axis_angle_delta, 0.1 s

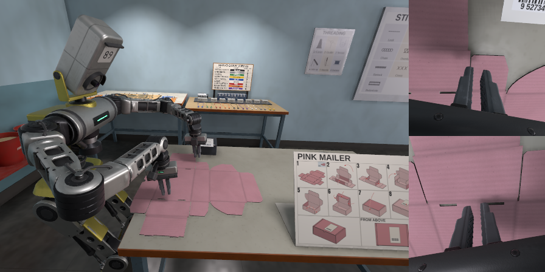R 391 -133 55, 10 2 -99, -99 -13 -11, 12. L 500 174 54, 10 -2 -99, 98 -17 11, 12. Base. Camera 533 -716 541, 0 92 -39, 100 1 4

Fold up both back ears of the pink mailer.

right position: 0.7 -0.3 -0.1; rotation: 0.00 0.00 1.00 4.0
left position: 0.1 0.0 -0.1; rotation: 0.00 0.00 -1.00 4.0
base: 0.0 0.0 0.0
